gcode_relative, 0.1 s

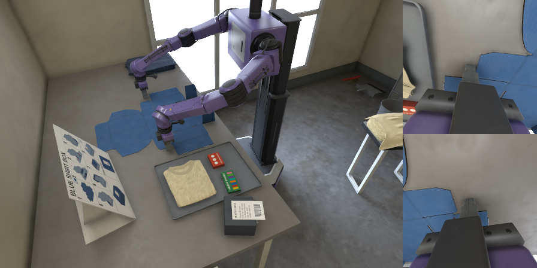R 657 -220 12, -1 1 -100, 15 -99 -1, 0. L 578 290 12, 0 -2 -100, 15 -99 2, 0. Base. Camera 594 1207 894, -15 -73 -66, -97 24 -5

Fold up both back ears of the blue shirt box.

T1 G91 G1 X-0.3 Y0.1 Z-0.4 A0.0 B0.0 C0.0 S5.0
T2 G91 G1 X0.4 Y-5.2 Z0.2
